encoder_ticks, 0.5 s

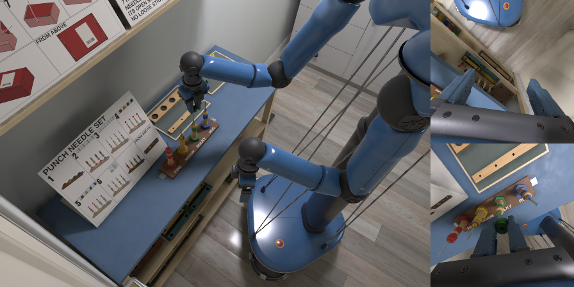R joints -8 18 93 0 -112 -119, 532 -151 206, 0 0 -100, -80 -60 0, 23. L joints -11 -10 123 0 -113 11, 353 161 182, 0 0 -100, 0 100 0, 94. Torso joints 836. Base. Camera 472 628 1143, -2 -55 -84, -100 -1 3
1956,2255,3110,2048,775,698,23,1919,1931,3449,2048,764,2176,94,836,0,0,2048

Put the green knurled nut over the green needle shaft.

1939,2257,3103,2047,787,685,1,1920,1931,3449,2048,764,2176,94,836,0,0,2048
